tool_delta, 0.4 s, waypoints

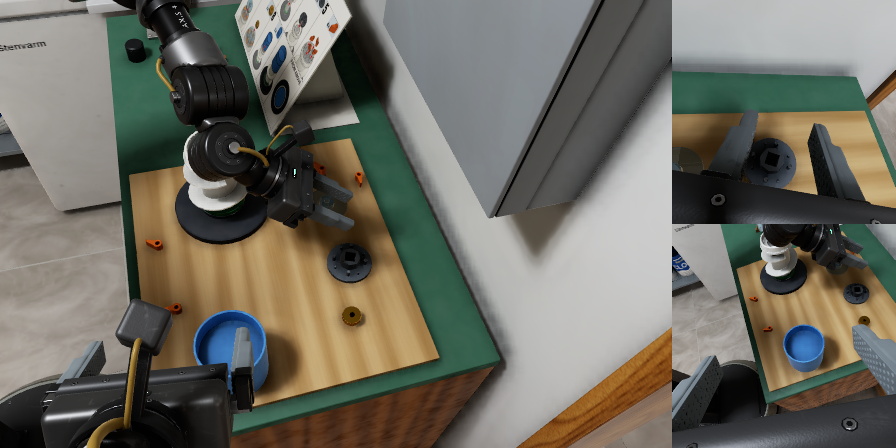R -112 447 183, -7 65 76, 99 -3 12, 110. L 53 674 510, 83 56 1, 1 0 -100, 44. Camera 837, 5 81 58, 100 -6 0

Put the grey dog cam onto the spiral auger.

R501500500 L428506568526502483500
